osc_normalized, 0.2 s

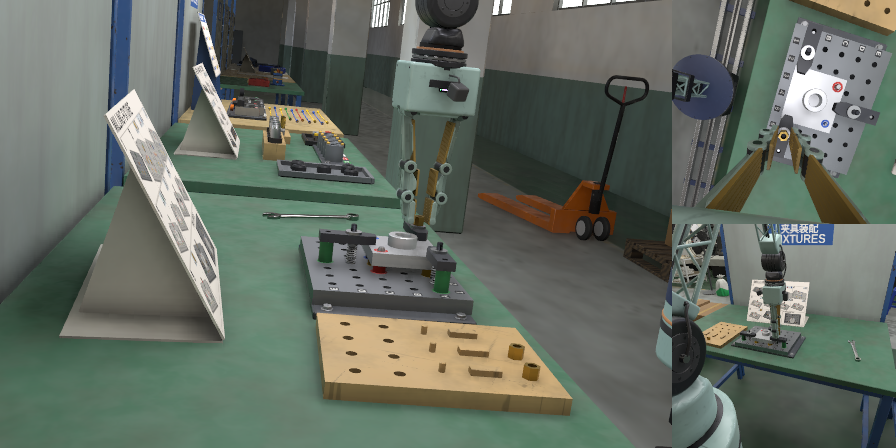R 650 30 103, 0 0 -100, 99 14 0, 24. Camera 944 1317 351, -12 -97 -22, -99 10 10

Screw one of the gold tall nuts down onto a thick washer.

[0.000, 0.000, 0.000, 0.000, 0.000, 0.497, 0.73]
